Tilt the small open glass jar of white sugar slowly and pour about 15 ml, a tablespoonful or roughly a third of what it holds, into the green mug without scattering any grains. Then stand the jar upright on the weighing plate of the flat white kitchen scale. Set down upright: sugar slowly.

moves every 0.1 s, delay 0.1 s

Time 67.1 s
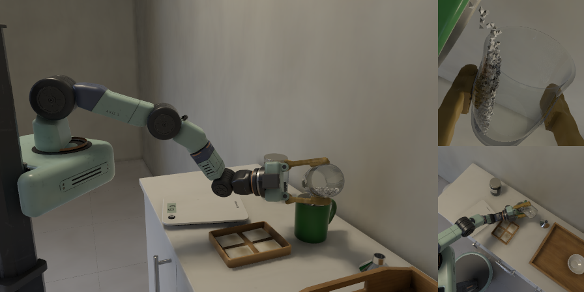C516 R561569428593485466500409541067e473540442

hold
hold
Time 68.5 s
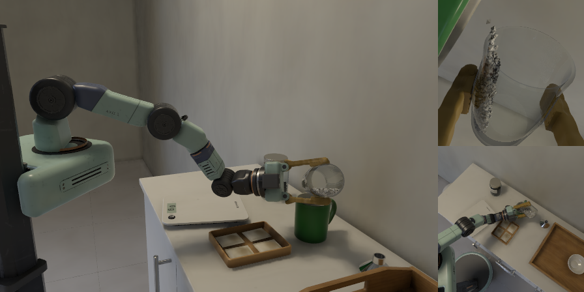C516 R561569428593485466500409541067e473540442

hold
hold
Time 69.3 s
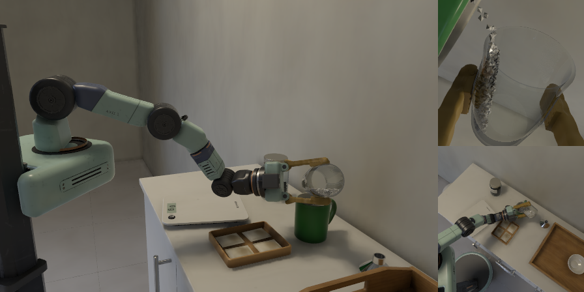C516 R561569428593485466500409541067e473540442

R500501497507500500500
R500501495512499500500
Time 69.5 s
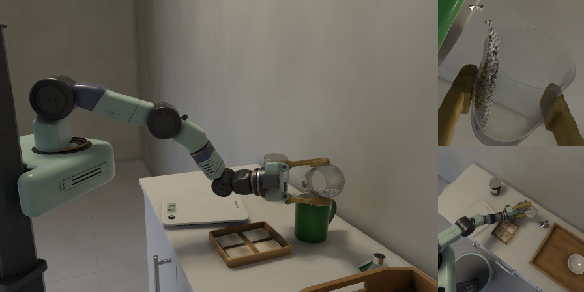C516 R561570427593486466500407537067e473539441

R500502494516498500500
R501501493518498500500
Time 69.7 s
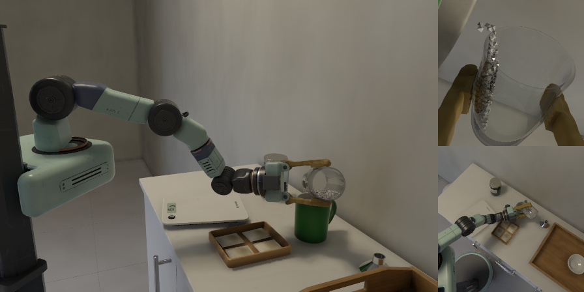C516 R561570426594491466500403525067e474536441

R501501494518499500500
R500500495518500500500
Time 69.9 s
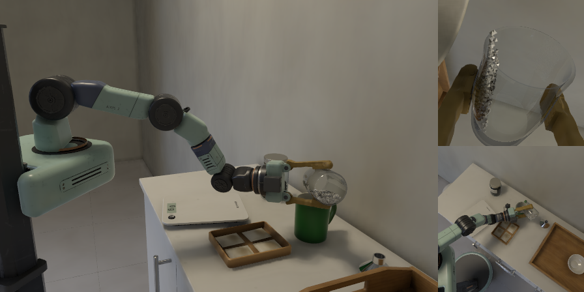C516 R562571425594496466500401512067e474534440

R500500496517500500500
R500499496517500501500
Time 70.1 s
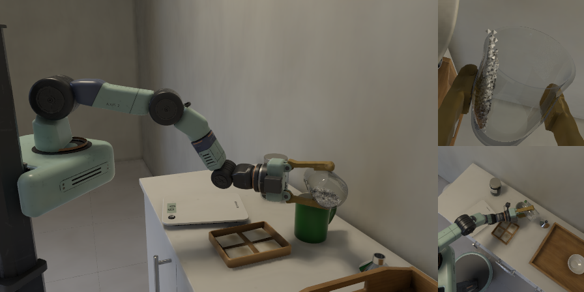C516 R562571424594500465500400499067e475531440

R499498496518500501500
R496497498518501500500
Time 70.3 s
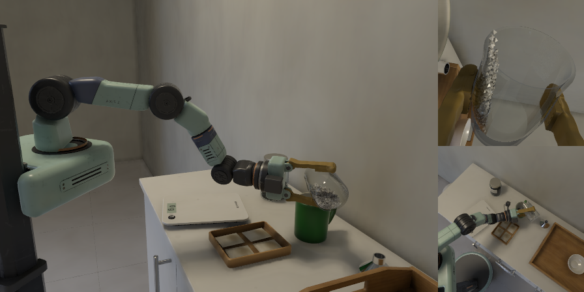C516 R561570423594506466501401485067e475527439

R493497502517502500500
R489495507517502500500
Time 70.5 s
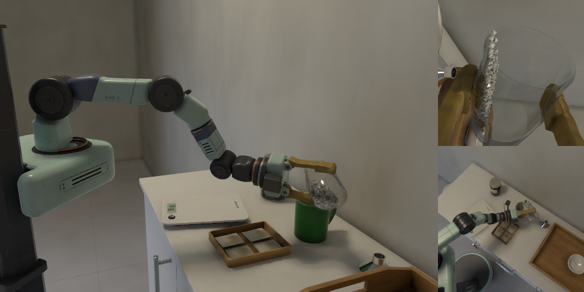C516 R560570423593510466501404473067e475523439

R485494510518502500500
R481494514518502500500
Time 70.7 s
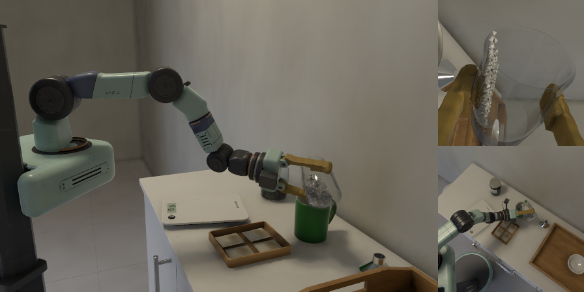C516 R557569425593515466500408460067e474517441

R478495518517502499500
R476497520517501499500
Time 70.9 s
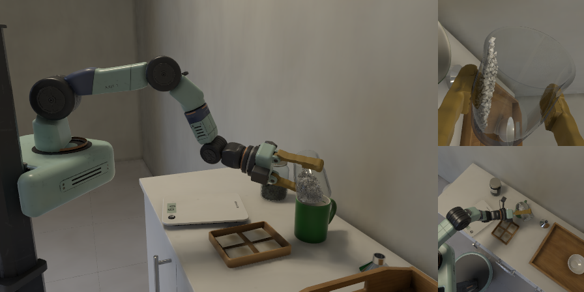C516 R552568429592519467500414448067e472512443

R474499521518501499500
R474501522518501500500
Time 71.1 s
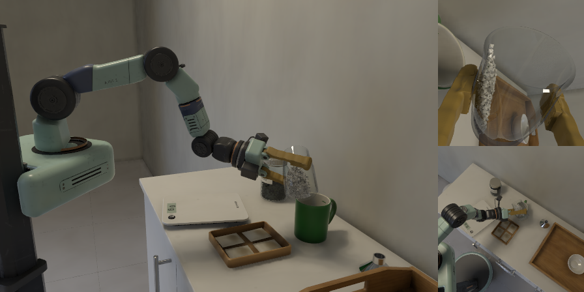C516 R547568433592523469499422437067e470508446

R474503523517501500500
R474504523517501499500
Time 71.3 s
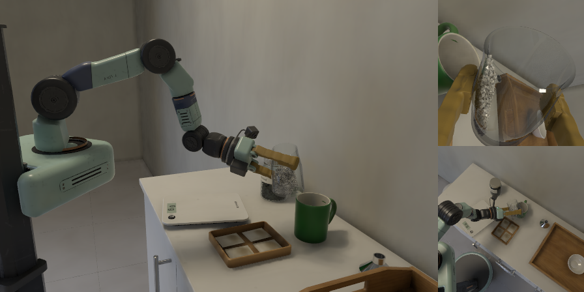C516 R541568438592527472498431428067e468505448

R474505523518501499500
R474506522518501499500
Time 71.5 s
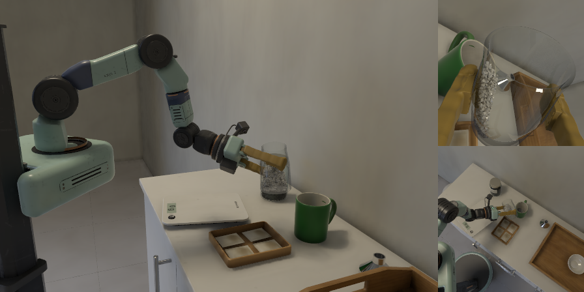C516 R535569443592530475497441419067e466503451

R474507522518502499500
R474508522518502499500
